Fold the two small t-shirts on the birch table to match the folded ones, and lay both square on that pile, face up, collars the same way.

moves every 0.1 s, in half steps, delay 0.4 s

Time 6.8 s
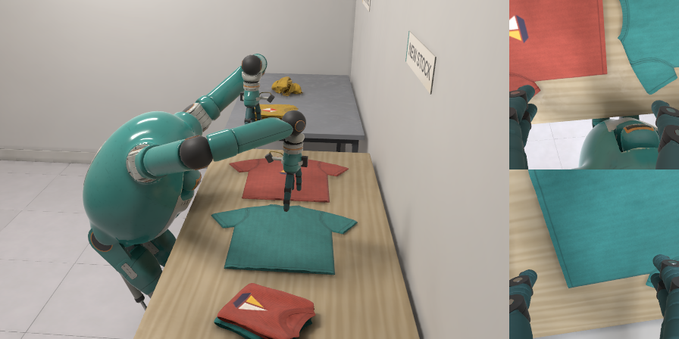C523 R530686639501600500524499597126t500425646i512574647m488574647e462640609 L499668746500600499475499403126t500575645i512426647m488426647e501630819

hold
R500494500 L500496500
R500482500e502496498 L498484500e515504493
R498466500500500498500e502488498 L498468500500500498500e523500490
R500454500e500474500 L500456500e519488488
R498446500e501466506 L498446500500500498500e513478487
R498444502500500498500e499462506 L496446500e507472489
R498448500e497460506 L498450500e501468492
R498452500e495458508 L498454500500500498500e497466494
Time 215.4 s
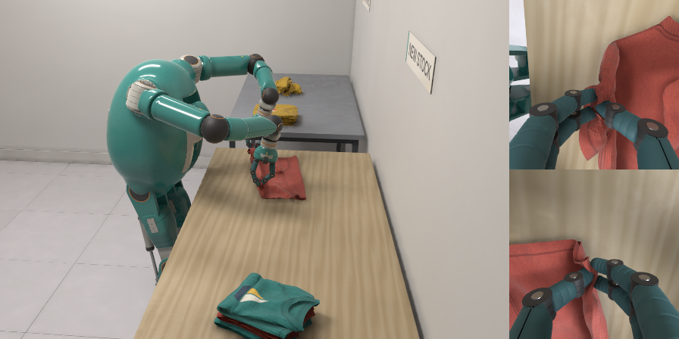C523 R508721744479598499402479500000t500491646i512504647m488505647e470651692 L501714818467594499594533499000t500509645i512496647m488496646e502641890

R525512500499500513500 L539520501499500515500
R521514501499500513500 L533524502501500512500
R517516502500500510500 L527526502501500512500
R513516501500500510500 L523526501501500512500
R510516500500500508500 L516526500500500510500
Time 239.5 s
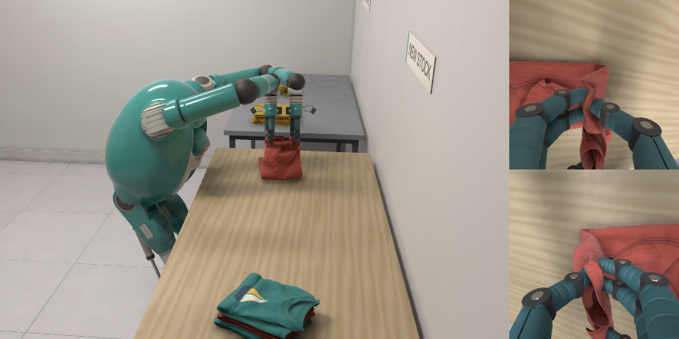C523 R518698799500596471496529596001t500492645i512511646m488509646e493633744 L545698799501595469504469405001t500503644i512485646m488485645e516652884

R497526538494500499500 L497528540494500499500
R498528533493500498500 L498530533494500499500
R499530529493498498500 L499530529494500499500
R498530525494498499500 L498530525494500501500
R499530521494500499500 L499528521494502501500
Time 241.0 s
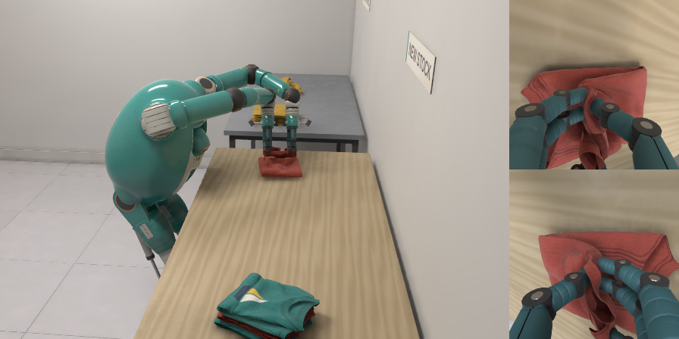C523 R517718821502589455497545589001t500492645i512511646m488509646e481652782 L544719822501589454503454411001t500503644i512485646m488485645e498657908

hold
R500500500
hold
hold
hold
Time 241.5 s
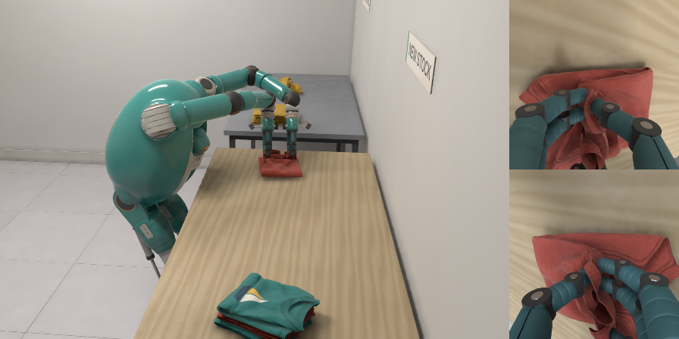C523 R517722821502588453497547588000t500492645i512511646m488509646e479656785 L544723822501588453503453412001t500503644i512485646m488485645e498658909

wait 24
R500502502t500521488 L499502504i500518493
R499504504t500512493i500491496m500492496 L499504506t500490493i500511495m500507497
R499504506t500492499i500507500m500509500 L499504506t500512499i500495499m500494500
R499502506502500501500t500479500i500520501m500520501 L499502504t500523501i500483500m500483501
R501502504511500502500t500476501i500523501m500523501 L500500502510500500500t500529502i500480501m500481502
R502500500521500501500t500480501i500517501m500518501 L500498500520500499500t500522501m500487501
R501498498525500502500t500490500i500507500m500509500 L501498498527500500500t500511500i500493500
R500496498527500502500t500496500 L502498500527498502500i500498500
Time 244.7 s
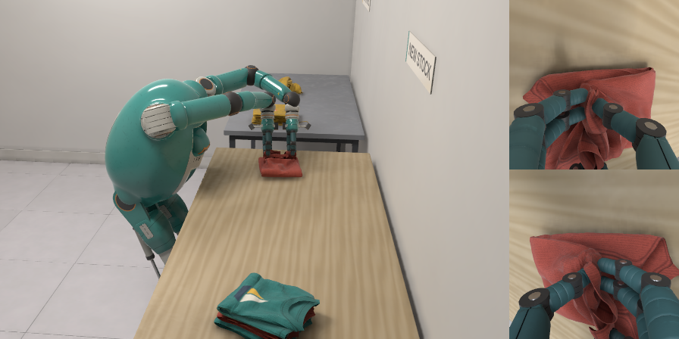C523 R516722822501588453496547588015t500485644i512517646m488516646e478658787 L544723823501588453503453412016t500513644i512481646m488480645e497658909

R500496500527500502500 L500496502527498502500
R500496500527502502500 L500494500527500500500
R500496500527502502500 L501494498527500500500
R500496498527500502500 L501494498527500502500e530494464
R500494498527500502500 L502494500527500502500
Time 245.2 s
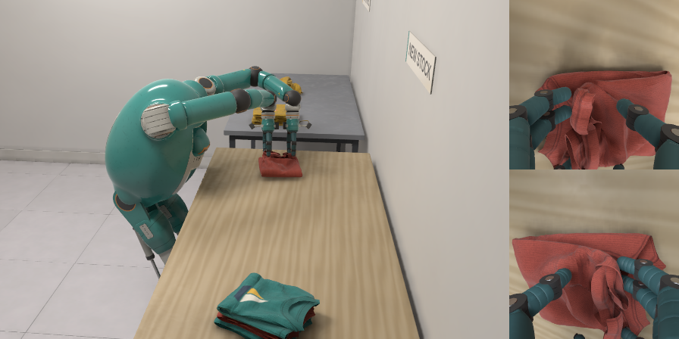C523 R517722823501596474496526596050t500466645i512533647m488533647e488650771 L544723824501596474504474404050t500534645i512467646m488467646e503658903

R501494498527500502500 L500494500527500500500
R501492498527500500500 L500492498527500500500
R500494498525500500500 L499494496527498502500
R501496496525500502500 L501494494527498502500
R501494494525500502500 L501494494525500500500
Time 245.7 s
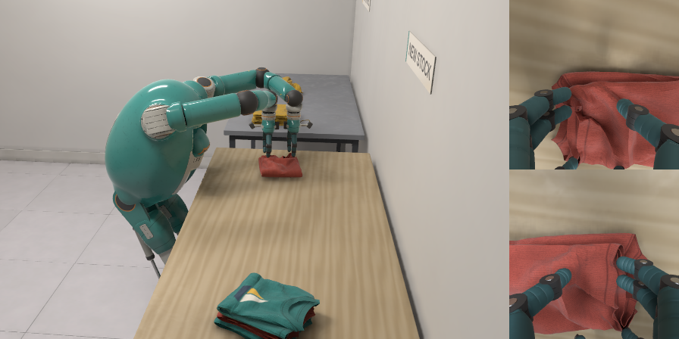C523 R516721823499600497496503600050t500466645i512533647m488533647e493648757 L544722824500600496504496400050t500534645i512467646m488467646e510658895

R501498498519500502500 L501496498516500500500
R501500504511500502500 L500498502511500502500
R498502509508500500500 L500500508509500502500
R498502509508500500500 L500500508506500501500
R500504508508500500500 L502502508506500501500
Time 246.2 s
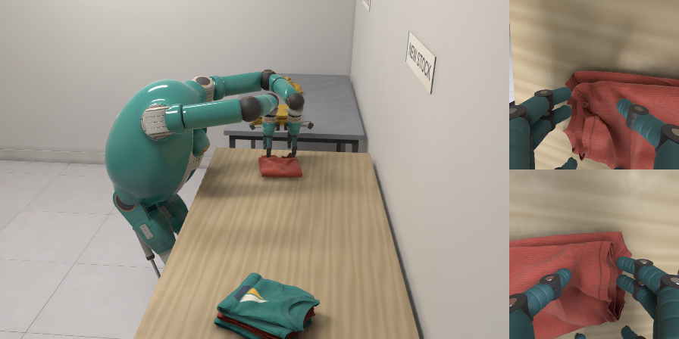C523 R517719822499598521496479598050t500466645i512533647m488533647e497650740 L544720823500598521504521402050t500534645i512467646m488467646e518657882

R498504511508500500500 L502502510508500500500
R498504511508500500500 L501502512508500500500
R499502513508500500500 L499502513508500500500
R499504515508500500500 L501502514510500500500
R498504517511500502500 L502502516510500500500
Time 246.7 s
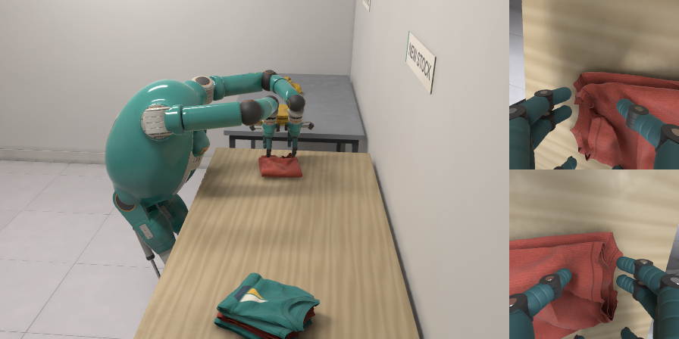C523 R516720825498596529496471596050t500466645i512533647m488533647e497652738 L544720826499596528504528404050t500534645i512467646m488467646e518657880

R498504517511500502500 L500502516511500502500e501490496
R498504517508500500500 L500502518511500502500e500484498
R499504521508500500500 L501502520506500501500e498484500
R497506523 L499504523504500501500e496486507
R496506528 L500504527
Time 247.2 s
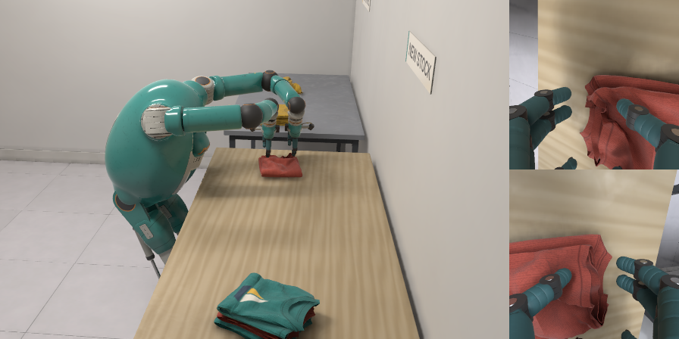C523 R516721829498593536497464593050t500466645i512533647m488533647e497654737 L544720830499593535504535407050t500534645i512467646m488467646e519657880

R497506532 L502506533
R498506533 L500508535
R498506533 L500506535
R498506533 L500506533
R497506532 L501506531
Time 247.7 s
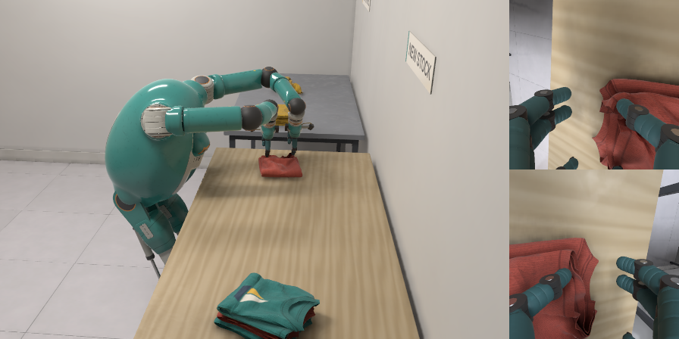C523 R515722836498592540497460591050t500466645i512533647m488533647e497657742 L545722837498592540504540409050t500534645i512467646m488467646e517654882

R498504525 L500504525
R498500519 L500502518
R499496515 L499496515
R499490513 L499490513
R498484511 L498484511
